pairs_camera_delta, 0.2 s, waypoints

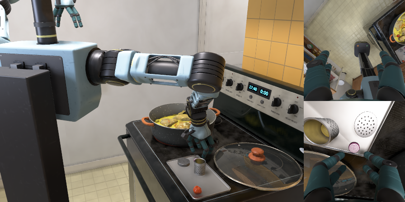R 206 206 1092, 16 89 43, -59 -27 76, 42, tips 19 -29 131, 19 29 131, -19 28 131, -19 -28 131. L -408 -367 1261, 2 94 34, 94 10 -32, 112, tips 19 66 131, 19 -66 131, -19 -66 131, -19 66 131. Base. Camera 1535, -2 -94 -34

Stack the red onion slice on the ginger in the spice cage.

R: position x=+1 y=+26 z=+10 rotation rx=-0.2 ry=+0.3 rz=-0.3 grip=+1 thumb thumb_x=+0 thumb_y=+0 thumb_z=+0 index index_x=+0 index_y=+0 index_z=+0 middle middle_x=+0 middle_y=+0 middle_z=+0 ring ring_x=+0 ring_y=+0 ring_z=+0 | L: position x=+0 y=+0 z=+0 rotation rx=+0.0 ry=+0.0 rz=-0.1 | base forward=+0 left=+0 turn_left=+0.1
